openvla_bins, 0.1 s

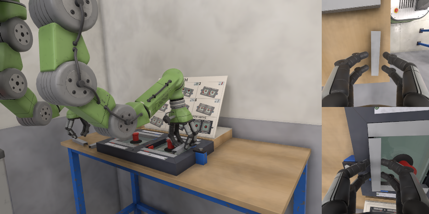R 94 147 876, 18 97 13, -75 5 66, 19, tips 19 -17 146, 18 18 146, -18 18 146, -18 -16 146. L -435 147 1184, 7 99 15, -73 15 -67, 32, tips 19 24 147, 18 -24 146, -18 -24 147, -18 24 147. Base. Camera 351, -7 -99 -16

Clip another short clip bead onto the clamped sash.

128 129 128 128 128 127 8 128 128 128 128 128 128 128 128 128 128 128 128 128 128 128 128 128 128 64 128 128 128 128 128 128 128 128 128 128 128 128 128 128 128
